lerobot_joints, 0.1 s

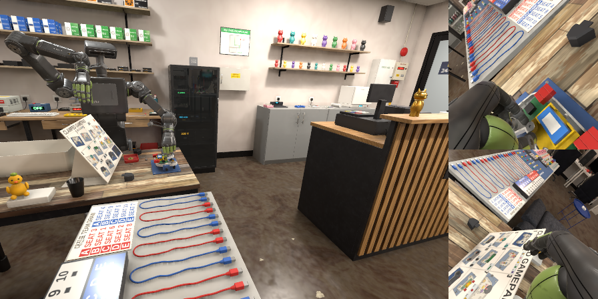R joints 142 24 -114 116 95 -69 88, 423 -45 1107, 0 0 -100, 100 0 0, 96, tips 15 -12 123, 21 106 124, 4 106 125, -13 107 122, -28 104 102. L joints 39 37 -25 79 45 -67 0, 598 313 805, -1 1 -100, -97 23 1, 4, tips 17 -33 123, 16 -61 124, 7 -44 70, -10 -41 62, -21 -40 55. Torso joints 380. Base. Camera 1747 138 1244, -86 40 -32, 41 91 4
{"right_j1.pos": 142.2, "right_j2.pos": 24.2, "right_j3.pos": -113.8, "right_j4.pos": 115.7, "right_j5.pos": 95.5, "right_j6.pos": -68.6, "right_j7.pos": 87.5, "right_grip.pos": 100, "right_thumb_x.pos": 15.0, "right_thumb_y.pos": -12.0, "right_thumb_z.pos": 123.1, "right_index_x.pos": 21.1, "right_index_y.pos": 105.6, "right_index_z.pos": 124.2, "right_middle_x.pos": 3.9, "right_middle_y.pos": 106.3, "right_middle_z.pos": 125.3, "right_ring_x.pos": -12.5, "right_ring_y.pos": 106.7, "right_ring_z.pos": 121.6, "right_little_x.pos": -28.1, "right_little_y.pos": 104.4, "right_little_z.pos": 102.2, "left_j1.pos": 38.9, "left_j2.pos": 36.5, "left_j3.pos": -25.5, "left_j4.pos": 78.5, "left_j5.pos": 44.9, "left_j6.pos": -67.3, "left_j7.pos": -0.1, "left_grip.pos": 4, "left_thumb_x.pos": 17.0, "left_thumb_y.pos": -33.2, "left_thumb_z.pos": 123.1, "left_index_x.pos": 15.9, "left_index_y.pos": -61.1, "left_index_z.pos": 124.1, "left_middle_x.pos": 6.7, "left_middle_y.pos": -43.8, "left_middle_z.pos": 69.7, "left_ring_x.pos": -9.7, "left_ring_y.pos": -40.8, "left_ring_z.pos": 62.1, "left_little_x.pos": -21.4, "left_little_y.pos": -39.7, "left_little_z.pos": 55.5, "t1.pos": 380.1, "forward.pos": 0.0, "left.pos": 0.0, "turn_left.pos": 0.0}

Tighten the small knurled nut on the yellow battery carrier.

{"right_j1.pos": 142.1, "right_j2.pos": 24.2, "right_j3.pos": -113.8, "right_j4.pos": 115.6, "right_j5.pos": 95.4, "right_j6.pos": -68.5, "right_j7.pos": 87.5, "right_grip.pos": 100, "right_thumb_x.pos": 14.9, "right_thumb_y.pos": -12.0, "right_thumb_z.pos": 123.1, "right_index_x.pos": 21.1, "right_index_y.pos": 105.6, "right_index_z.pos": 124.2, "right_middle_x.pos": 3.9, "right_middle_y.pos": 106.3, "right_middle_z.pos": 125.3, "right_ring_x.pos": -12.6, "right_ring_y.pos": 106.7, "right_ring_z.pos": 121.6, "right_little_x.pos": -28.2, "right_little_y.pos": 104.3, "right_little_z.pos": 102.2, "left_j1.pos": 37.0, "left_j2.pos": 32.6, "left_j3.pos": -25.6, "left_j4.pos": 84.4, "left_j5.pos": 23.9, "left_j6.pos": -75.3, "left_j7.pos": 30.2, "left_grip.pos": 6, "left_thumb_x.pos": 15.0, "left_thumb_y.pos": -33.2, "left_thumb_z.pos": 124.1, "left_index_x.pos": 14.7, "left_index_y.pos": -63.8, "left_index_z.pos": 125.1, "left_middle_x.pos": 5.7, "left_middle_y.pos": -43.8, "left_middle_z.pos": 73.7, "left_ring_x.pos": -9.7, "left_ring_y.pos": -39.8, "left_ring_z.pos": 66.1, "left_little_x.pos": -21.4, "left_little_y.pos": -38.7, "left_little_z.pos": 59.5, "t1.pos": 380.1, "forward.pos": -0.2, "left.pos": 0.0, "turn_left.pos": 0.0}
